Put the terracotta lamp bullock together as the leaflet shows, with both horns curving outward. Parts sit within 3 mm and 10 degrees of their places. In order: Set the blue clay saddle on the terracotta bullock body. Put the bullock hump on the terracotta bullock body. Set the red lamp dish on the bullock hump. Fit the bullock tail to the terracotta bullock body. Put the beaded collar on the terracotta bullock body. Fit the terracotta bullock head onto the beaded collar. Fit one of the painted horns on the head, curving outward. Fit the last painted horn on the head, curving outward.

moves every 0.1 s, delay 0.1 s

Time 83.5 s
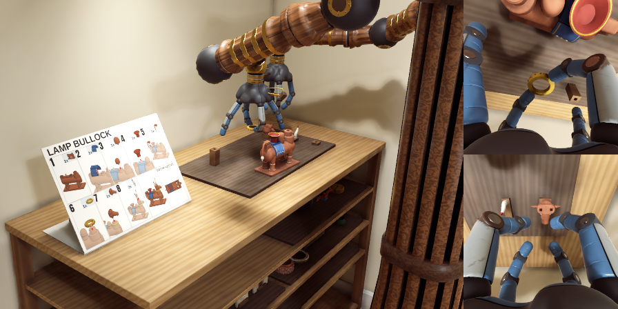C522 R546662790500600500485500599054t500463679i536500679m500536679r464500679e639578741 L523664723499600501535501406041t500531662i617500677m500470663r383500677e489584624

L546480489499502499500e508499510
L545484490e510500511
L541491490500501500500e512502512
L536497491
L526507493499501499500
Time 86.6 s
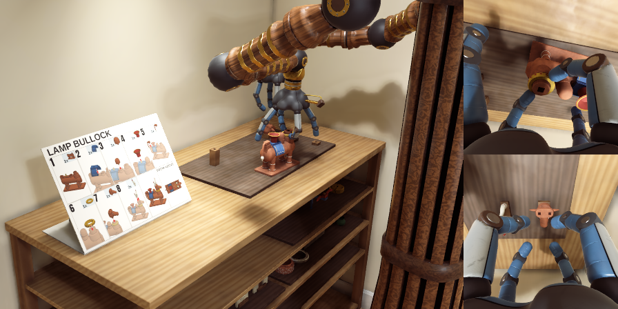C522 R543664789500600500485500599059t500460679i539500679m500539679r461500679e637578741 L553668718497600504532505405042t500532663i615500677m500470663r385500677e497590628

R490527493 L500494499t500502501m500498500
R495531495 L499488499t500502502m500498500
R499529497e485508492 L497480497t500504504i506500498m500494503r494500498
R500524498 L492476495t500502501i515500492m500495503r482500491
R501517499 L480478492i517500490r480500489e485489493
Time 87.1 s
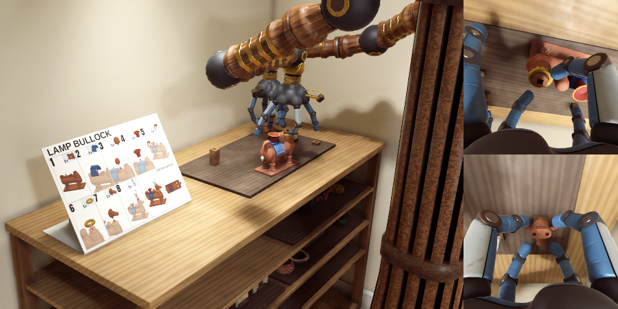C522 R540679787500600500485500599062t500459679i540500679m500540679r460500679e629584737 L552662717497600505532506405051t500536666i619500675m500466665r381500676e496588628

R500511497 L469483488i516500490r481500487e480490486
R500504498 L459489484499500499500i514500491r488500491e477493478
R500500498 L453494482t500500501i511500492r491500492e477496474
L450498481i507500494r494500495e479497473
L451501481498500500500i504500497e481497473
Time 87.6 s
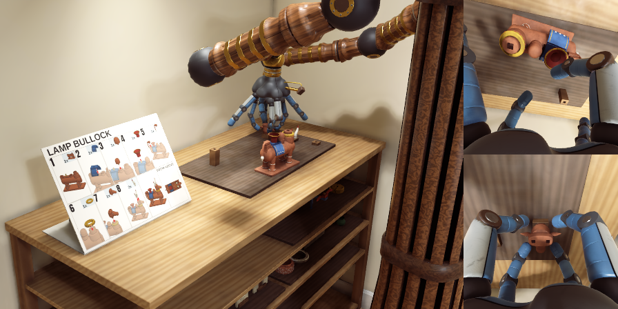C522 R540684787500600500485500599062t500459679i540500679m500540679r460500679e627586735 L531656710498600504532505405053t500536666i642500661m500464666r357500660e484584617

L451503482498500499500i505500496e483497475
L451504482498500499500i503500497e485498475
L451505482i501500499e487498476
L452506482499500500500i502500498e488497478
R500499498 L456506483499500500500e490497482
